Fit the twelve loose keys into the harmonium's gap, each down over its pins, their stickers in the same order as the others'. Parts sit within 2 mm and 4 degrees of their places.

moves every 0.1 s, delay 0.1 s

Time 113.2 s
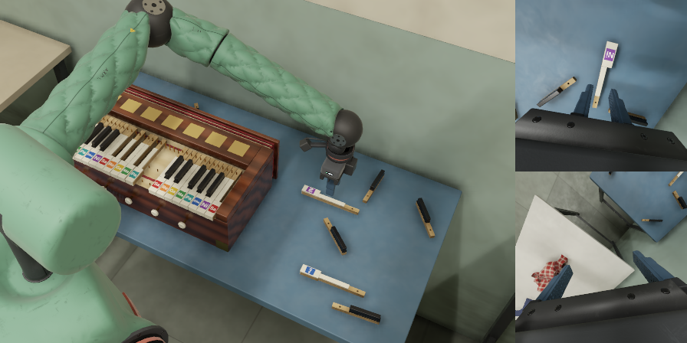C550 R639706403499600500460500592110e594674286 L552800488500600500546500589030e440697525

L499507500
L499502500
hold
hold
hold
hold
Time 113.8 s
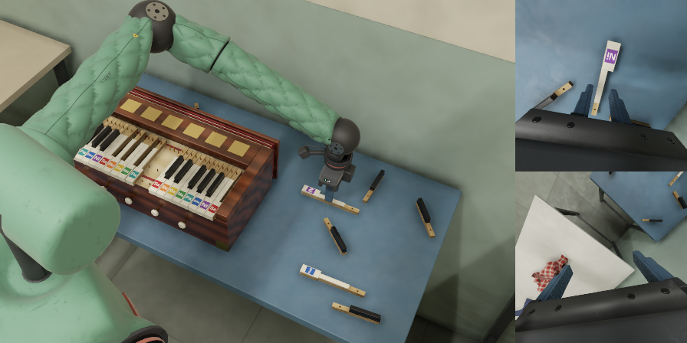C550 R639706403499600500460500592110e594674286 L551804488500600500546500589030e440698525

hold
L498498501
hold
hold
hold
L498505499
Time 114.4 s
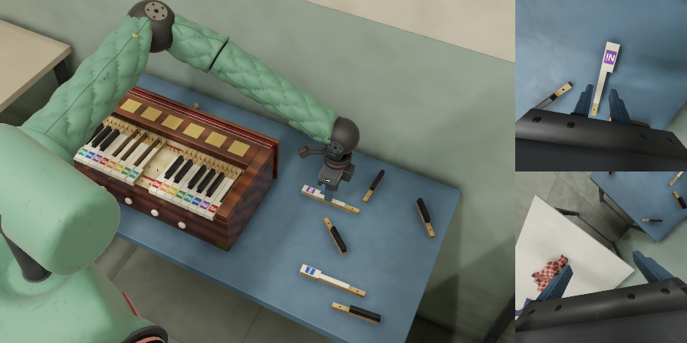C550 R639706403499600500460500592110e594674286 L551804489500600500546500589030e440698525

L498510499500499500500
L498511500
L498508500
L498505500
L499502500500500500470
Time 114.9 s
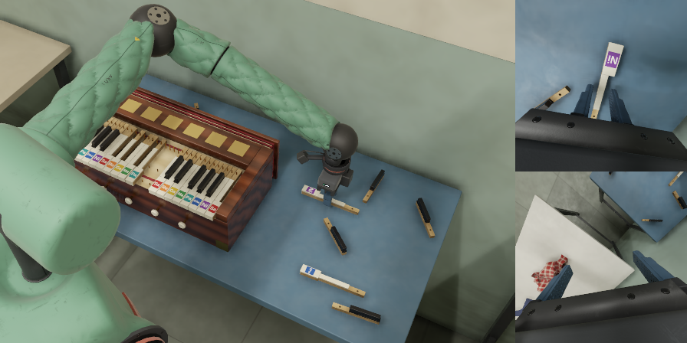C550 R639706403499600500460500592110e594674286 L551809488500600500545500589030e441702525

hold
hold
hold
hold
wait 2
L499494500
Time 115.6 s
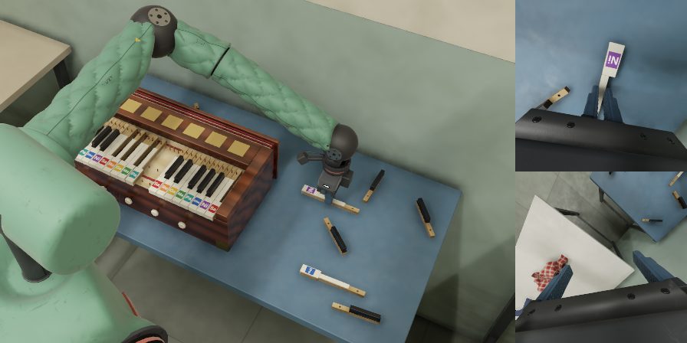C550 R639706403499600500460500592110e594674286 L551809488500600500545500589011e441702525

L499487500e503495498
L499473500
L499459500
L498452500e496480499
L496449500500499500500e495479499
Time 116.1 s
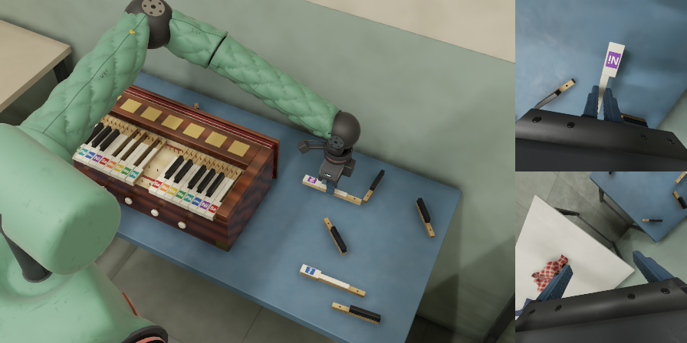C550 R639706403499600500460500592110e594674286 L551794488500600500545500589011e438693525

L488449500500496500500e488478501
L477451500500491500500e481477503
L460455500500484500500e467477507
L444463501500477500500e454479510
L434479501499473500500e447487511
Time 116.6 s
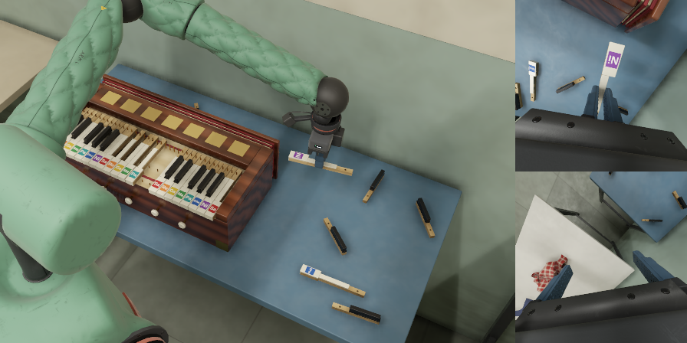C550 R639706403499600500460500592110e594674286 L535770489501600501524499597011e420678529

L428490501499471501500e442493511
L427498501499470501500e442499509
L426500501500469501500e439501507
L427500501500470501500e438503504
L427499501500470501500e436507501
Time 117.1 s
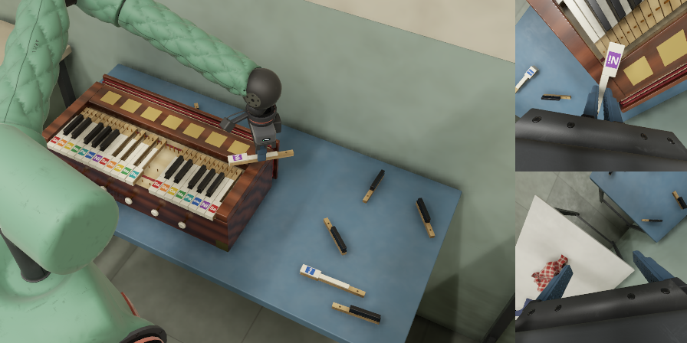C550 R639706403499600500460500592110e594674286 L497767489501600500469500595011e384675533

L427500501499470501500e432511498
L427500500499470501500e429515495
L427500501500470501500e426520491
L430500501500471501500
L440501500500475500500e435537485
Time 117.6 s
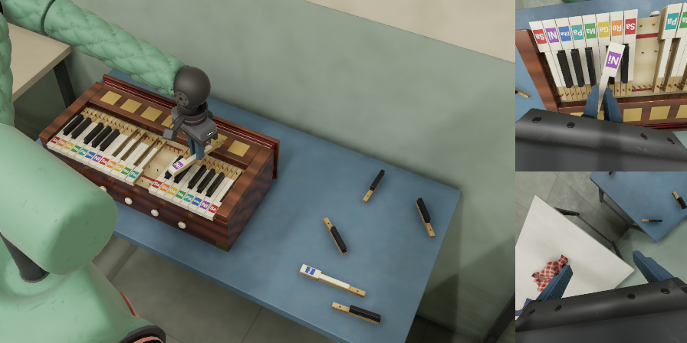C550 R639706403499600500460500592110e594674286 L459767490500600500424500565011e342684529

L450500500500479501500e444536486
L469500501500487501500e470520490
L484500501500493501500
L495501499
L499501499
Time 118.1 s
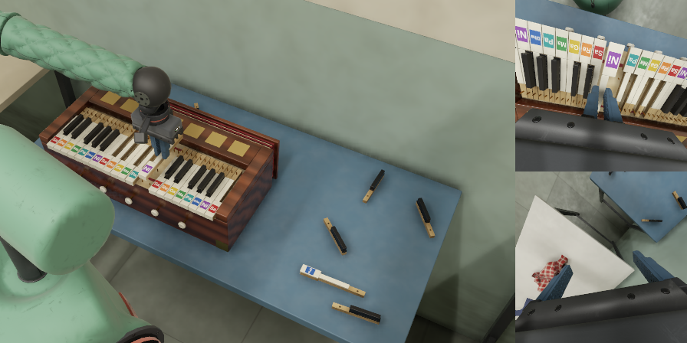C550 R639706403499600500460500592110e594674286 L444768490500600500412500547011e324695523

L499503499
L498505499
L498504499
hold
hold
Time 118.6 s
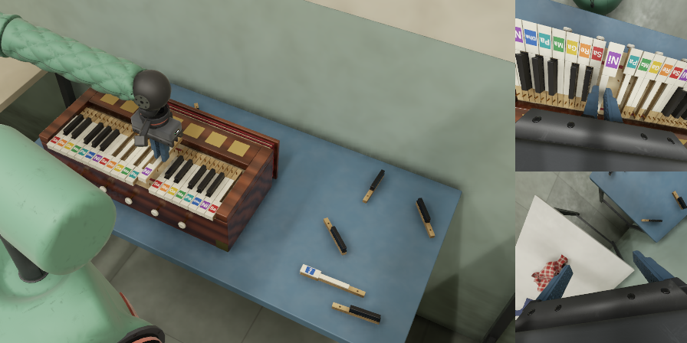C550 R639706403499600500460500592110e594674286 L444770490500600500412500547011e324695523

hold
hold
hold
L500499499
hold
L500499499
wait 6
L499501499
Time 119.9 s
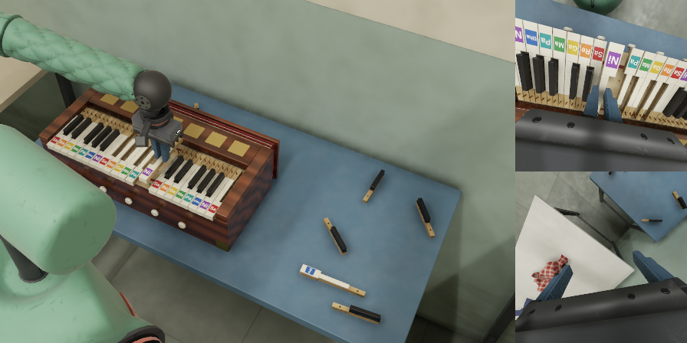C550 R639706403499600500460500592110e594674286 L445770490500600500412500547011e325695523

L499503498
L499504499
L499503499
L499503499
L499503499
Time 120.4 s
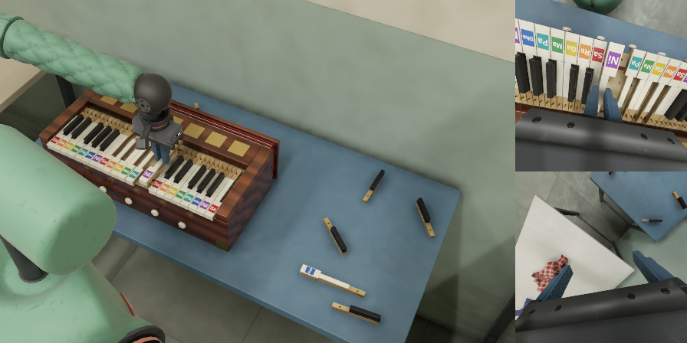C550 R639706403499600500460500592110e594674286 L444772489500600500412500547011e325696524

L499503500
L499504500
L499504499
L499504499
L500503500
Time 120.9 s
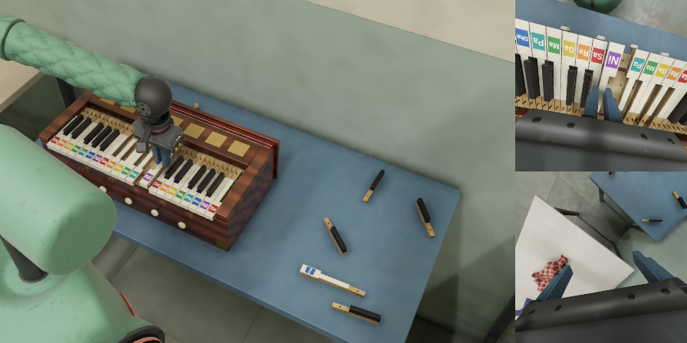C550 R639706403499600500460500592110e594674286 L444775489500600500412500547011e325697524

L500503500
L500503499
L500502498
hold
hold
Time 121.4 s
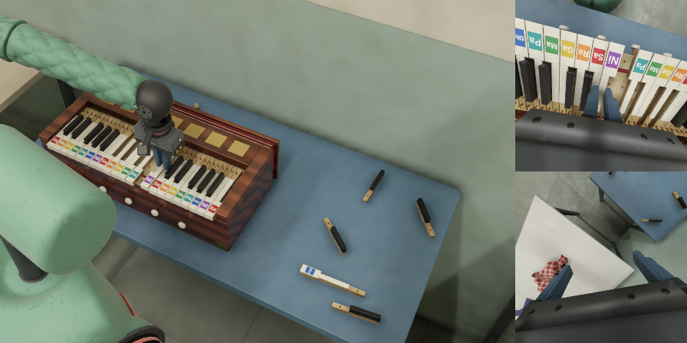C550 R639706403499600500460500592110e594674286 L445777489500600500412500547011e326697524

L499499500500500500510
L499499500500500500506
hold
hold
L499498499
L499493499
